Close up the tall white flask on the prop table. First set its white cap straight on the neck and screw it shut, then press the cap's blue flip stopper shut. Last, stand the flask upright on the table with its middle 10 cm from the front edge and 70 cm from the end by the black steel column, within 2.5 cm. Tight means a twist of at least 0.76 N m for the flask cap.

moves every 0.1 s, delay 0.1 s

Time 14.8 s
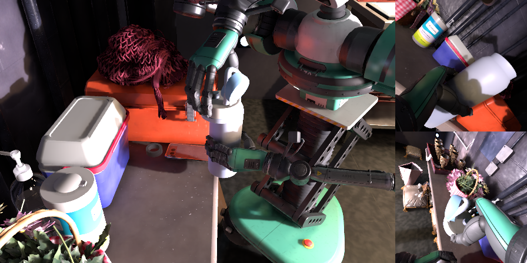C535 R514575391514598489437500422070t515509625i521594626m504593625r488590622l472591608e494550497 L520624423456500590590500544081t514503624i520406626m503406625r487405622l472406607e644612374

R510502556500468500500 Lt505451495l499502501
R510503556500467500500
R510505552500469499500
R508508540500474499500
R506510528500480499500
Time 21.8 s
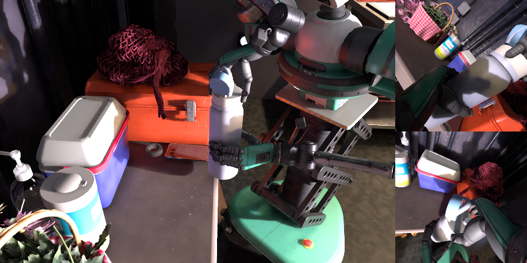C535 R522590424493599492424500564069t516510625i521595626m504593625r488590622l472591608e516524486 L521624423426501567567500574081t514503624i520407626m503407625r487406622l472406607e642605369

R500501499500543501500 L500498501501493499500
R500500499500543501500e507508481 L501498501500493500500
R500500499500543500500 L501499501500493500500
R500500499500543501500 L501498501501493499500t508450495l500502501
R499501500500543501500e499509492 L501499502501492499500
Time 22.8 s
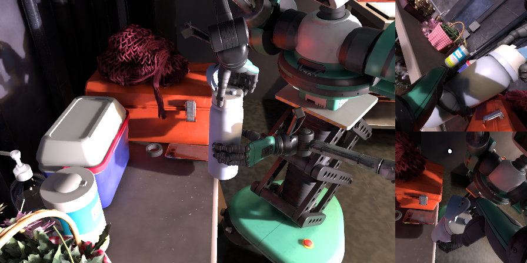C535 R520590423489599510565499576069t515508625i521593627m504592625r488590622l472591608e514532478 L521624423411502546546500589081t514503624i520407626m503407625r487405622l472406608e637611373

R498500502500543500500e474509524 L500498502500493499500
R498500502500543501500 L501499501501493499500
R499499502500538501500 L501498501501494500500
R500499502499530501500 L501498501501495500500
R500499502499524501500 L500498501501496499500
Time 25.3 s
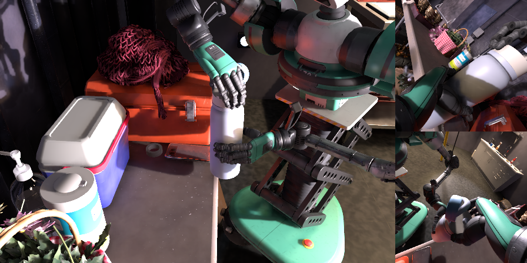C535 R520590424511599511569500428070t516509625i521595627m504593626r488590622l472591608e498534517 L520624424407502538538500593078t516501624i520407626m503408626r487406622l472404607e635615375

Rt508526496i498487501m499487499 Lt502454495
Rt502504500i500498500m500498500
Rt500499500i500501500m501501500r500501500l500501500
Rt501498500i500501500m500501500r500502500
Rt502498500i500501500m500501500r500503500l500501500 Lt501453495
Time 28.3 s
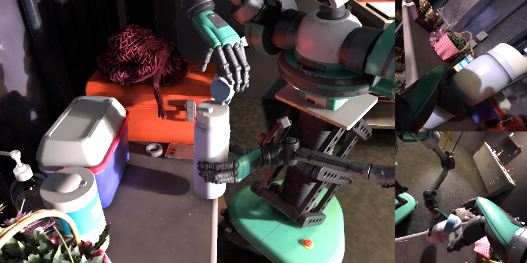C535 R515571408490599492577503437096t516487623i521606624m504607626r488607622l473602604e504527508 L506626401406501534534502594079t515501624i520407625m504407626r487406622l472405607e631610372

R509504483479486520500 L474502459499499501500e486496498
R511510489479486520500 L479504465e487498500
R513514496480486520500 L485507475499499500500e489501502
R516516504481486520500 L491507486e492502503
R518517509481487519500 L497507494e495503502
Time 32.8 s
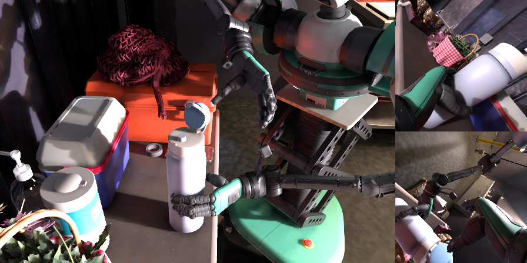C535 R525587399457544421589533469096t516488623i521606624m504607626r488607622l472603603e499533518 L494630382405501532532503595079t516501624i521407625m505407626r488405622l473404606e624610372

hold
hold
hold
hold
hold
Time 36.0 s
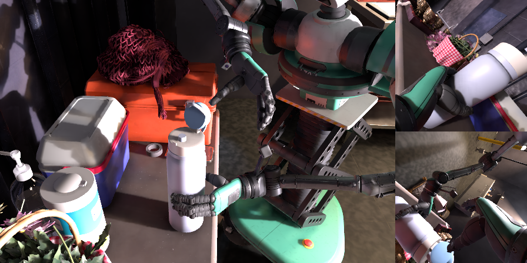C535 R523587395456544421589533469096t516488623i521606624m504607626r488607622l472603603e498533516 L494630382405501532532502595079t516501624i522407626m505407626r488406622l473404607e624610372

R487502482500501500500 L500505500501500499500
R487502482 L500505500501500499500
R488502483
R488501484 Lt494454495r500507500l500506502
R488501485
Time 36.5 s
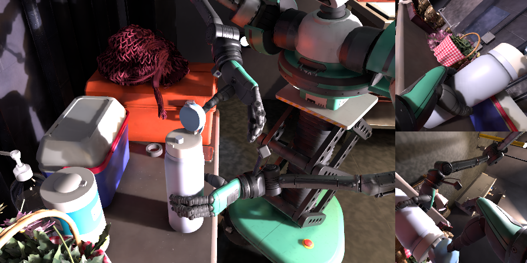C535 R516589386455544422589533468096t516488623i521606624m504607626r488607622l472603603e496538509 L493630381405502532532501595079t516501624i522407626m505407626r489406622l473404607e624609372

R487501485
R487501485 Li499526499l499507503
R488501485
R488501485
R489501486 Lt495454495l500506502
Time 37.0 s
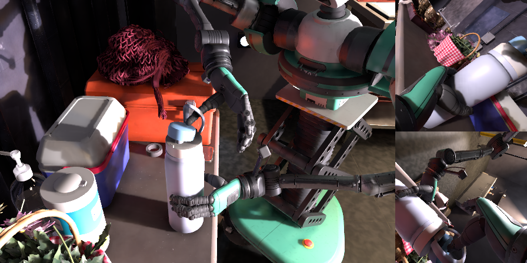C535 R509589378455544422589533468096t516487623i521606624m504607626r488607622l472603603e495544503 L493630381405501532532501595079t516501624i521407626m505407626r488406621l473405607e624609372

R490502487
R492503487t499501500
R493505489501500499500 Lr500508500l500507502
R496507492502500498500
R498509495503500498500t500502501
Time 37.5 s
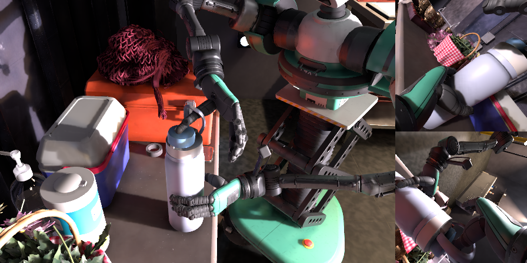C535 R505591373456545422589532468096t513486622i521606624m504607626r488607622l472603603e494549498 L493630381405501532532500595079t517501624i521407625m505408626r488406621l473407608e624609372

R499512497504500497500 Lt492454494m500512498l500504502
R500514498505500496500t504504502
R500516498505500495500t508506502
R500517497505500495500t513508504
R499519497505500495500t517510505
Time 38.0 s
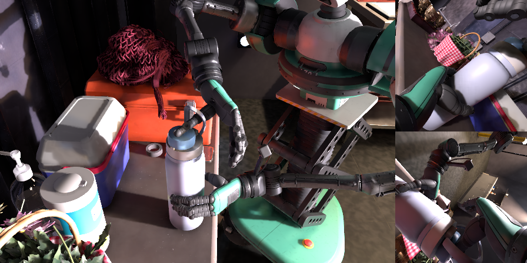C535 R506594373457551425590531470096t501482619i521606624m504607626r488607622l472603603e494551495 L494630382405501532532500595079t519501624i521407625m504408625r488407621l472406608e624609372

R500519498505500495500t521511505 Lt489454494r501508500l501505502
R499519498505500495500t525514507
R499519498t528515507 Lt487454494i501527500l502505502
Rt531515507
R499517499502499494500t534516507
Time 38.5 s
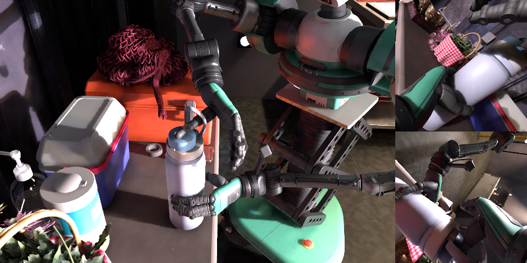C535 R506596373457553427590532470096t498481618i521606624m504607626r488607622l472603603e495550494 L494630382405501532532499595079t519501624i521406625m504408625r488407621l473407608e624609372

Rt536516507 Lt486454494l502504501
Rt536516507
R499517498t536517507 Lt485454494l502505502
R499513499501500495500t537517507 Lt485454493l502504501
R500508501500500496500t538518507
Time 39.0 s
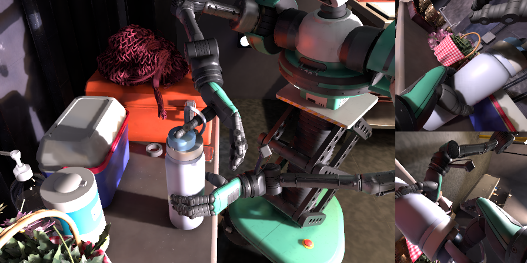C535 R506595373457553427590532471096t501480618i521606624m504607626r488607622l472603603e495550494 L494630382405501533533499595079t518501624i521406625m504408625r488407621l473407608e624609372

R500501503498500497500t538519506
R501494505496500498500t536519505
R505491508496501499500
R509492512497501499500t526514502 Lt487452494i501524500l500503501
R515494517498501498500
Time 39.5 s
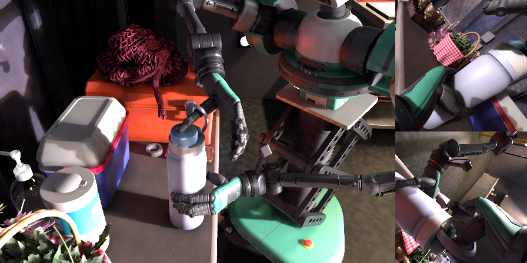C535 R508589376456545422589534469096t524489623i521606624m504607626r488607622l472603603e494547501 L494630383406501533533499594079t514503624i522409626m505409625r488407621l474407608e625610372

R519496523500501498500t517510500
R521499525500501499500t509508501e506478520 Lt491451494i500522499m500510499
R520498525t505506500e508477520
R521492526t486495501 L501504496t493452494
R523488528500500500500t480491499 L501502495
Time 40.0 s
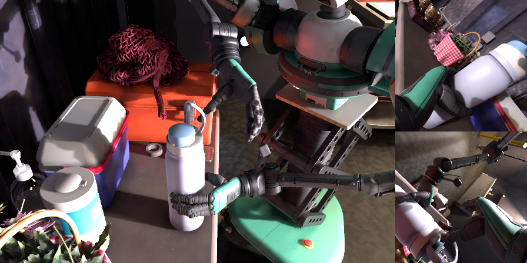C535 R518586389456544422589533468095t535497624i521606624m504607626r488607622l472603603e497536511 L493630382405501532532499595079t513503624i522409626m505409625r488407621l474406607e624609372

R525483530t481491499 L500497490
R526482531t489496499 L498492483t495452495l499504502
R522484527t495498499 L494491472
R517488520e500501516 L492493465t500452496l500507503
R509494511e497505508 L492499466t504453496i500521500r500508501l500506502
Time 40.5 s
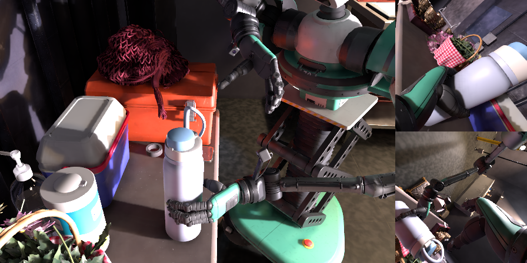C535 R530578403456543422589533468096t516488623i521606624m504607626r488607622l472603603e500531524 L491628372405502532532500595079t507502623i522409626m504408625r488406621l472403606e624607371

Re498503502 L493503471
L496506482t506453496
L499506492t506453496i500522500l500508503
L500506498
L500505500
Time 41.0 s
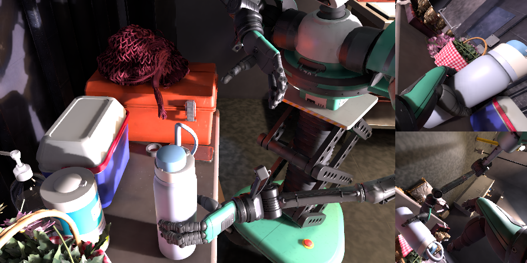C535 R531577404456544422589533468096t515487623i521606624m504607626r488607622l472604603e500532524 L489630363405501532532501595079t513502624i521408626m504408625r488406622l473406607e621608372

Li500524499l499505502
hold
L502504500
Lt501453495l499504501
hold
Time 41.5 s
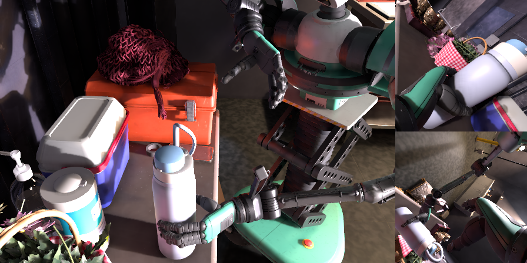C535 R531577404456544422589533468096t515488623i521606624m504607626r488607622l472604603e500532524 L489630363405502532532501595079t515502624i522408626m505408625r488407622l473406607e621608372

Ll499505502
hold
R500500499
hold
hold
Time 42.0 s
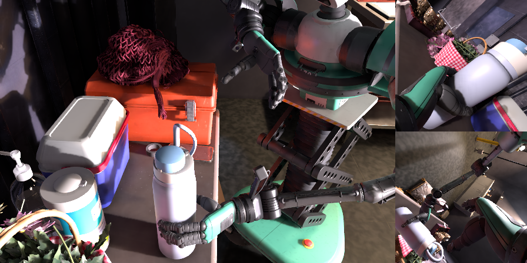C535 R531577404456544422589533468096t515488623i521606624m504607626r488607622l472604603e500532524 L489630363405502532532501595079t516502624i522408626m505408625r488407622l472405607e621608372

hold
hold
L500499500500500500500
hold
hold
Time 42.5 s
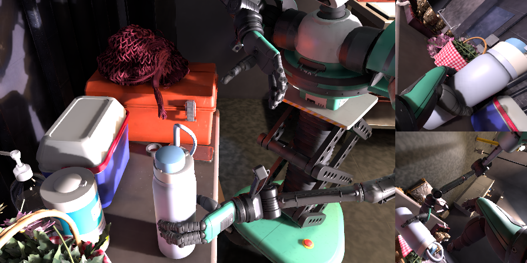C535 R530578404456544422589533468096t515488623i521606624m504607626r488607622l472604603e500532524 L489630363405503532532501595079t516502624i522408626m505408625r488407622l472406607e621608372

hold
hold
L500498500500500500500i499524500m499511499r500506500l501505502
hold
hold
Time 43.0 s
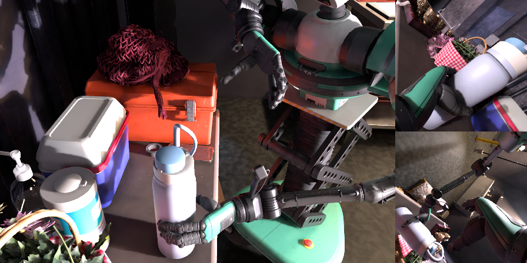C535 R530577404456544422589533468096t515488623i521606624m504607626r488607622l472604603e500532524 L488630363405503532532501595079t515502624i521407626m504408625r487407622l472406607e621608372

hold
L501501500t500469500i500516501m500507500r500504500l501503501
L502503500t500493501i500504501m500502500r500501500l500501500
L503505501501500501500t500501500i500499500m500499500r500499500l500499500
Lt499501500i500499500m500498500r500498500
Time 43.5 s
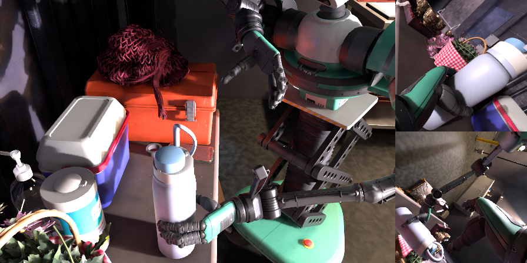C535 R530577404456544422589533468096t515488623i521606624m504607626r488607622l472604603e500532524 L489630363405502532532502595082t517505624i521407626m504408625r487406622l472406607e621609372

Lt499500500i500498500m500498500r500497500l499498499
L501502499t498500500i500497500m500498500r500497500l499497499
Lt498504500i500493500m500492500r500493500l500496498
Lt498508499i500490499m500488500r500490500l500490495
Lt499508498r500491500l500492496
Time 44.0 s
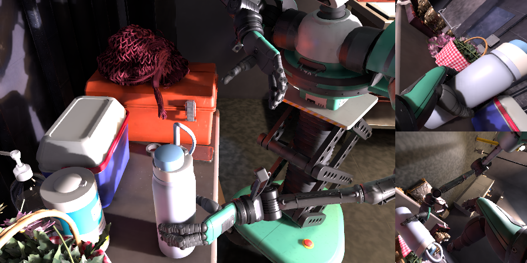C535 R531578404456544422589533468096t515488623i521606624m504607626r488607622l472604603e500532524 L489632363405502532532501595096t515511623i521398625m503399626r487398622l473402606e622609372

Ll499493496
Lt500501500
Lt500498501
hold
Lt500498501
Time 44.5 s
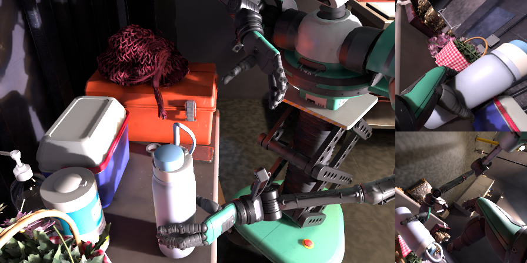C535 R531577404456544422589533468096t515488623i521606624m504607626r488607622l472604603e500532524 L489632363405502532532501595096t515514622i521396625m503394625r487393622l472398604e622609372

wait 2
Lt501499500
L500499501
L501499501
L504499499
L508500497
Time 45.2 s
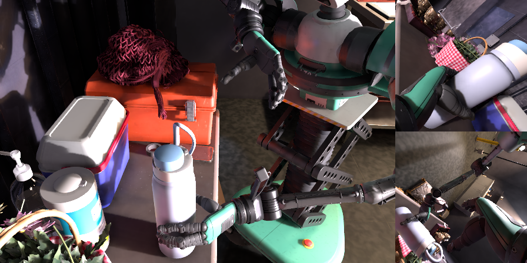C535 R530578404456544422589533468096t515488623i521606624m504607626r488607622l472604603e500532524 L489631363405502532532501595096t516512623i521396625m503394625r487393622l472398604e622609372

L514500495
L520499494
L526496492t499500500
L530493491
L534490489
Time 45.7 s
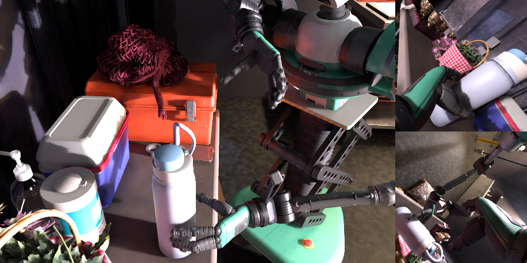C535 R530578404456544422589533468096t515488623i521606624m504607626r488607622l472604603e500532524 L499630360405502532532501595096t515512623i521396625m503394625r487393622l472398604e633607370

L537488488
L537487488
L533487489e531481497
L525491492
L515493495
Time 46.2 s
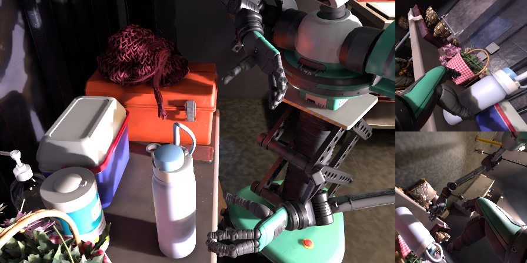C535 R531578404456544422589533468096t515488623i521606624m504607626r488607622l472604603e500532524 L517624354405502532532501595096t515512623i521396625m503394625r487393622l472398603e650598368

L506497498
hold
L500500500
hold
hold
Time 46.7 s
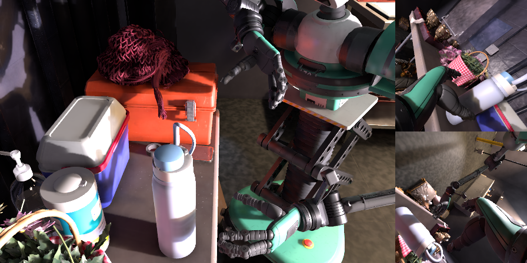C535 R530577404456544422589533468096t515488623i521606624m504607626r488607622l472604603e500532524 L520623353405502532532501595096t515512623i521396625m503394625r487393622l472398603e651598368

hold
hold
hold
hold
hold
